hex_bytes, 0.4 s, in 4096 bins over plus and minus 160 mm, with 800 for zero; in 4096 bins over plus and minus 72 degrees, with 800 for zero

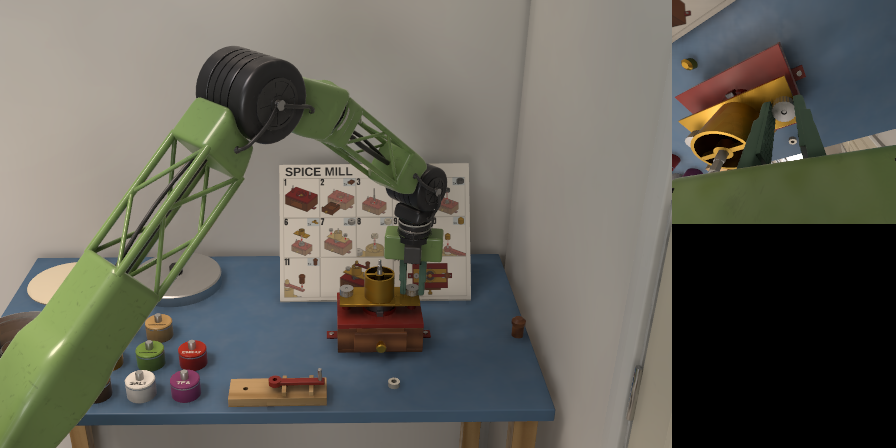R 147 901 1442, 0 100 0, 99 0 -15, 25. Base. Camera 1002, 0 46 89, 100 1 0

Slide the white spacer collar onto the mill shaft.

8058008037FF800803AA3800800800
